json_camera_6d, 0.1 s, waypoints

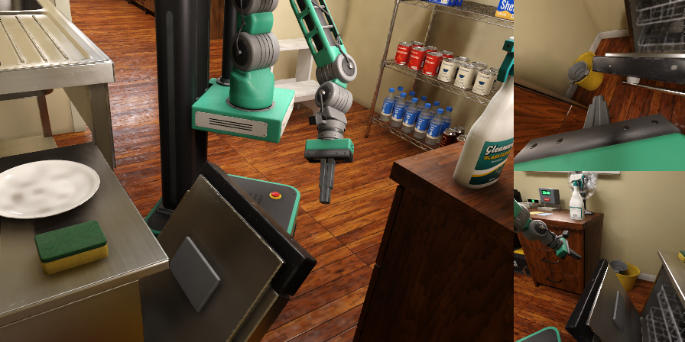R 163 65 1031, -13 96 -27, -91 0 42, 0. Camera 1198, 8 -86 -50
{"arm": {"position": [0.163, 0.065, 1.031], "rotation": [-0.396, -0.295, -0.869, -0.910, -0.003, 0.416], "gripper": 0.000}}

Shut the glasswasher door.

{"arm": {"position": [0.139, 0.126, 1.026], "rotation": [-0.535, -0.148, -0.832, -0.831, -0.088, 0.549], "gripper": 0.000}}
